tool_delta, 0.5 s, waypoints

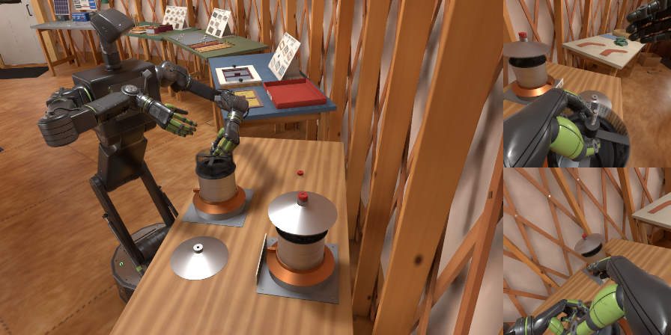R -248 513 1166, 80 48 37, 39 6 -92, 96, tips 15 -12 123, 21 106 124, 4 106 125, -13 107 122, -28 104 102. L -174 676 1211, -64 73 -25, -34 3 94, 36, tips 15 -21 125, 23 -72 125, 7 -72 125, -10 -41 63, -22 -39 58. Base. Camera 943, -2 53 85, 100 4 0

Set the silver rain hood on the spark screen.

R500500500 L526498470501500500501t500500500i500499500m500500500r500501502l500500500 B500500500
